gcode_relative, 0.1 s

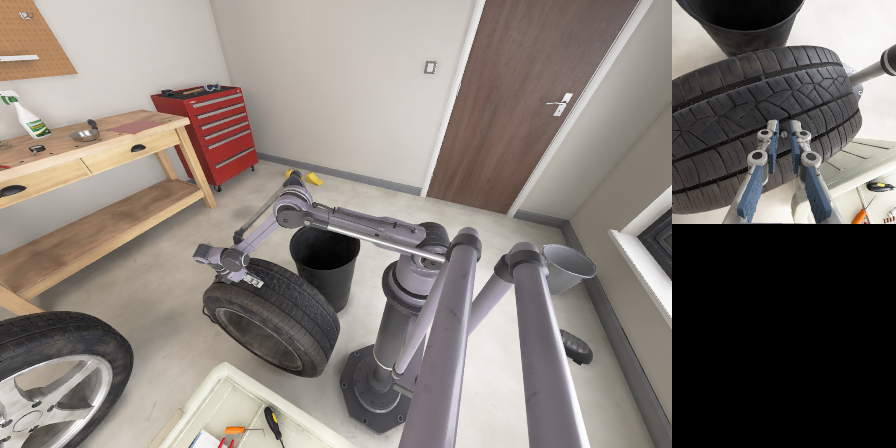R 522 77 691, -25 -37 -90, -93 34 12, 13. Camera 37 403 1396, 33 -69 -64, -90 -43 0

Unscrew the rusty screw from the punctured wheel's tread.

G91 G1 X-0.6 Y-0.7 Z0.1 A0.8 B0.0 C-7.5 S13.0
